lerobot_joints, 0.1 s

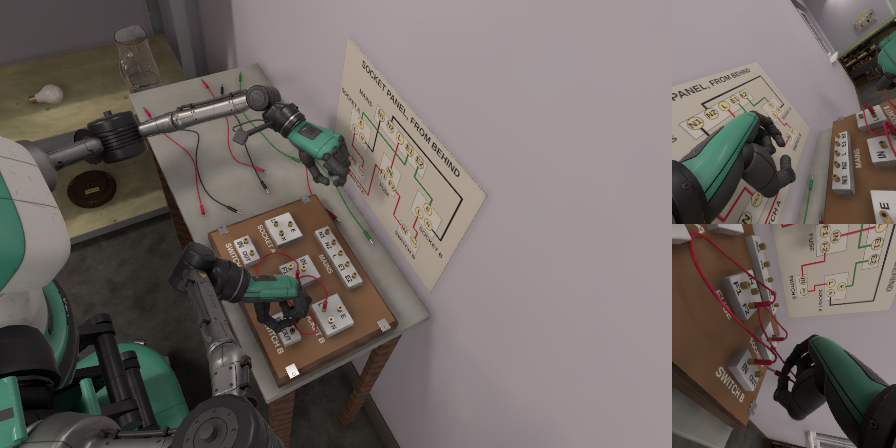R joints 136 34 -119 131 55 -101 76, 484 -171 92, 15 -66 -74, 99 9 12, 0, tips 19 37 106, 19 54 107, 6 45 62, -10 43 56, -22 42 50. L joints 78 31 -43 78 100 -54 -40, 670 37 163, 24 -51 -82, -35 75 -57, 5, tips 18 -32 106, 18 -62 108, 6 -43 74, -10 -40 66, -21 -39 60. Torso joints 152. Base. Camera 313 -462 900, 35 46 -82, 87 -48 10
{"right_j1.pos": 135.8, "right_j2.pos": 34.2, "right_j3.pos": -119.4, "right_j4.pos": 130.8, "right_j5.pos": 55.1, "right_j6.pos": -100.9, "right_j7.pos": 75.9, "right_grip.pos": 0, "right_thumb_x.pos": 18.8, "right_thumb_y.pos": 37.2, "right_thumb_z.pos": 105.6, "right_index_x.pos": 18.9, "right_index_y.pos": 53.7, "right_index_z.pos": 107.4, "right_middle_x.pos": 6.4, "right_middle_y.pos": 44.7, "right_middle_z.pos": 62.4, "right_ring_x.pos": -9.8, "right_ring_y.pos": 43.0, "right_ring_z.pos": 56.2, "right_little_x.pos": -21.8, "right_little_y.pos": 41.8, "right_little_z.pos": 50.5, "left_j1.pos": 78.3, "left_j2.pos": 31.0, "left_j3.pos": -43.0, "left_j4.pos": 77.8, "left_j5.pos": 100.0, "left_j6.pos": -54.5, "left_j7.pos": -39.5, "left_grip.pos": 6, "left_thumb_x.pos": 17.5, "left_thumb_y.pos": -32.1, "left_thumb_z.pos": 106.2, "left_index_x.pos": 18.4, "left_index_y.pos": -61.5, "left_index_z.pos": 107.7, "left_middle_x.pos": 6.4, "left_middle_y.pos": -43.4, "left_middle_z.pos": 74.3, "left_ring_x.pos": -9.9, "left_ring_y.pos": -40.3, "left_ring_z.pos": 66.2, "left_little_x.pos": -21.3, "left_little_y.pos": -39.2, "left_little_z.pos": 59.6, "t1.pos": 151.8, "forward.pos": 0.0, "left.pos": 0.0, "turn_left.pos": 0.0}

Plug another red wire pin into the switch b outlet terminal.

{"right_j1.pos": 134.7, "right_j2.pos": 29.8, "right_j3.pos": -119.6, "right_j4.pos": 126.8, "right_j5.pos": 58.2, "right_j6.pos": -103.2, "right_j7.pos": 71.6, "right_grip.pos": 0, "right_thumb_x.pos": 19.9, "right_thumb_y.pos": 42.9, "right_thumb_z.pos": 103.0, "right_index_x.pos": 20.5, "right_index_y.pos": 48.3, "right_index_z.pos": 104.9, "right_middle_x.pos": 6.5, "right_middle_y.pos": 44.7, "right_middle_z.pos": 62.3, "right_ring_x.pos": -10.0, "right_ring_y.pos": 42.8, "right_ring_z.pos": 56.1, "right_little_x.pos": -21.3, "right_little_y.pos": 41.4, "right_little_z.pos": 50.7, "left_j1.pos": 78.3, "left_j2.pos": 31.0, "left_j3.pos": -43.0, "left_j4.pos": 77.8, "left_j5.pos": 100.0, "left_j6.pos": -54.4, "left_j7.pos": -39.5, "left_grip.pos": 6, "left_thumb_x.pos": 17.6, "left_thumb_y.pos": -32.0, "left_thumb_z.pos": 106.2, "left_index_x.pos": 17.7, "left_index_y.pos": -61.7, "left_index_z.pos": 107.8, "left_middle_x.pos": 6.4, "left_middle_y.pos": -43.5, "left_middle_z.pos": 74.2, "left_ring_x.pos": -9.9, "left_ring_y.pos": -40.2, "left_ring_z.pos": 65.8, "left_little_x.pos": -20.8, "left_little_y.pos": -39.2, "left_little_z.pos": 59.5, "t1.pos": 151.8, "forward.pos": 0.1, "left.pos": 0.0, "turn_left.pos": 0.0}
